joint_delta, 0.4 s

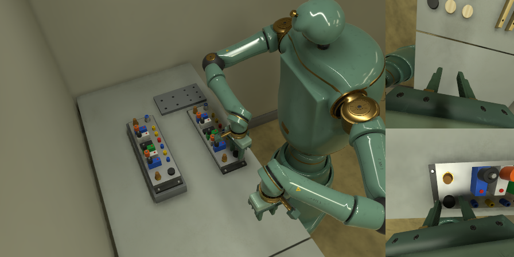R joints 84 8 -96 103 106 -104 111, 380 29 851, 0 0 -100, 30 -95 0, 42. L joints 78 73 -61 116 132 -125 2, 424 367 982, 0 0 -100, 99 11 0, 36. Torso joints 291. Camera 722 759 1920, -15 -64 -75, -96 28 -5

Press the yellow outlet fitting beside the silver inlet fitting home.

R558501525523579469528500 L500500500500500500500500
